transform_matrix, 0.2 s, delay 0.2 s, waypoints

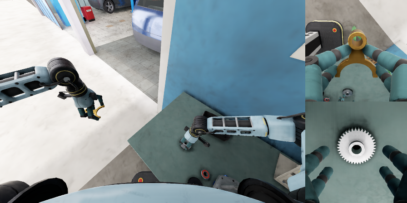R 335 -222 70, 0 0 -100, -70 71 0, 75, tips 19 -45 131, 19 46 131, -19 46 131, -19 -46 131. L 392 271 320, 1 0 -100, 100 0 1, 15, tips 19 16 129, 19 -15 128, -19 -37 131, -19 38 131. Base. Head 0 52. Camera 129 0 727, 62 0 -78, 0 -100 0
right matrix: -0.712 -0.702 -0.004 0.335 -0.702 0.712 -0.001 -0.222 0.003 0.002 -1.000 0.070; gripper: 0.075; thumb: 0.019 -0.045 0.131; index: 0.019 0.046 0.131; middle: -0.019 0.046 0.131; ring: -0.019 -0.046 0.131
left matrix: -0.001 1.000 0.005 0.392 1.000 0.001 0.000 0.271 0.000 0.005 -1.000 0.320; gripper: 0.015; thumb: 0.019 0.016 0.129; index: 0.019 -0.015 0.128; middle: -0.019 -0.037 0.131; ring: -0.019 0.038 0.131
base: 0.000 0.000 0.000
head: 0.001 0.899

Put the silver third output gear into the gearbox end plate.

right matrix: -0.713 -0.701 -0.005 0.335 -0.701 0.713 0.001 -0.222 0.003 0.005 -1.000 0.060
left matrix: -0.001 1.000 0.005 0.392 1.000 0.001 0.001 0.270 0.001 0.005 -1.000 0.320; gripper: 0.000; thumb: 0.019 0.014 0.127; index: 0.019 -0.011 0.127; middle: -0.019 -0.015 0.127; ring: -0.019 0.016 0.127
head: 0.001 0.891
